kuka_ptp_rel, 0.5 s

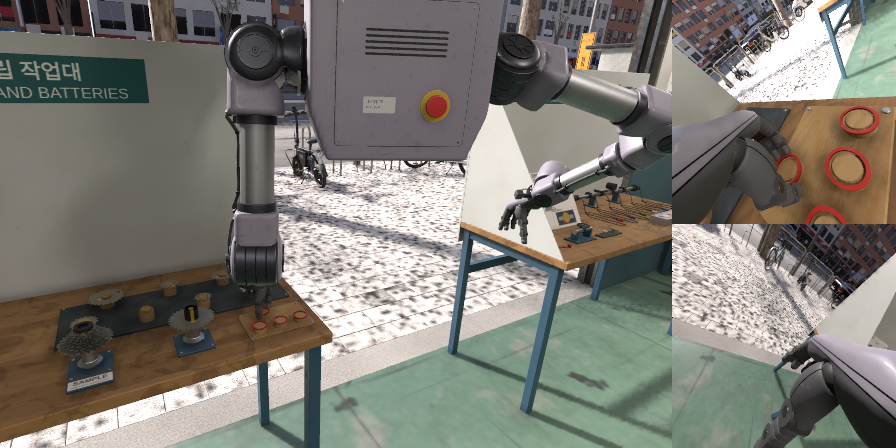R joints -44 74 109 23 -23 53, 372 -509 247, 0 0 -100, 100 0 0, 96, tips 15 -12 123, 26 105 124, 5 106 125, -16 106 122, -40 102 103. L joints -14 1 86 17 -36 -25, 363 251 22, 2 0 -100, -97 26 -2, 39, tips 15 -19 125, 23 -73 126, 5 -73 126, -11 -40 66, -27 -38 60. Torso joints 703. Base. Camera -718 180 666, 94 -12 -33, -12 -99 3

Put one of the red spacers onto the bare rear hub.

L: PTP_REL {A1 0.08, A2 0.00, A3 -0.20, A4 0.06, A5 0.12, A6 -0.07}
L: GRIP(22.1)
L: SET_thumb({thumb_x 0.9, thumb_y -8.2, thumb_z -2.1})
L: SET_index({index_x -0.3, index_y 4.1, index_z -1.3})
L: SET_middle({middle_x 0.0, middle_y 4.5, middle_z -2.1})
L: SET_ring({ring_x 0.0, ring_y 0.0, ring_z -5.5})
L: SET_little({little_x 0.0, little_y 0.0, little_z -4.7})
